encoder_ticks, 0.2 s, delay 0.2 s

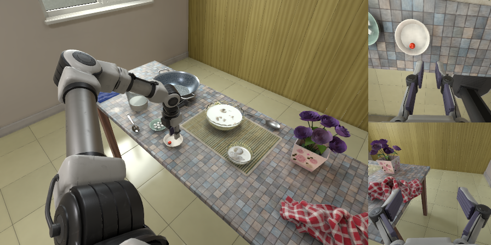R joints 116 39 122 123 -75 -20, 565 -302 228, 89 44 -13, 44 -90 2, 96. L joints 147 77 96 -85 -51 22, 429 625 127, 9 5 -99, 21 -98 -3, 22. Torso joints 728. Camera 102 71 768, 42 61 -67, 82 -57 0
3363,2497,3439,3442,1195,1822,96,3724,2920,3140,1079,1466,2296,22,728

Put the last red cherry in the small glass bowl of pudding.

3363,2497,3438,3442,1195,1822,96,3579,2932,3053,1045,1737,2333,22,728
